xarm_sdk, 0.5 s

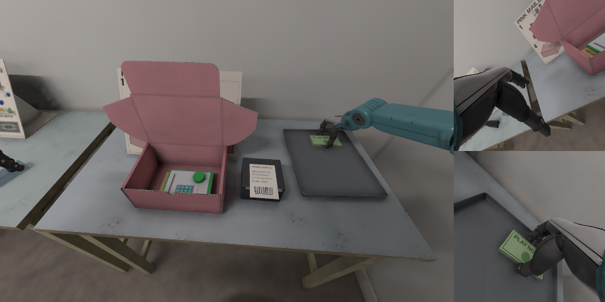R 663 -454 18, 1 0 -100, 98 -19 1, 54, tips 15 10 124, 21 79 125, 4 79 125. L 399 418 201, 0 0 -100, -100 0 0, 96, tips 15 12 123, 21 -106 124, 4 -106 125. Base. Head -6 46. Camera 178 -8 492, 69 -7 -72, -10 -99 0
right.set_servo_cartesian([662.8, -453.9, 18.3, 179.4, 0.1, 79.0])
right.set_gripper_position(480)
right.move_thumb(14.6, 9.7, 124.0)
right.move_index(21.0, 78.7, 125.3)
right.move_middle(4.4, 79.1, 125.2)
left.set_servo_cartesian([398.8, 417.9, 201.0, -180.0, 0.0, -90.0])
left.set_gripper_position(850)
left.move_thumb(15.1, 12.0, 123.1)
left.move_index(21.2, -105.6, 124.2)
left.move_middle(4.1, -106.2, 125.3)
base.move(0.0, 0.0, 0.0)
head.move(-5.8, 45.8)

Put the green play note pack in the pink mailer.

right.set_servo_cartesian([664.2, -454.2, 28.6, 179.1, 0.1, 79.0])
right.set_gripper_position(315)
right.move_thumb(15.9, 26.2, 123.2)
right.move_index(21.1, 68.0, 124.5)
right.move_middle(4.2, 71.8, 124.5)
left.set_servo_cartesian([399.1, 417.8, 201.0, -180.0, 0.0, -90.0])
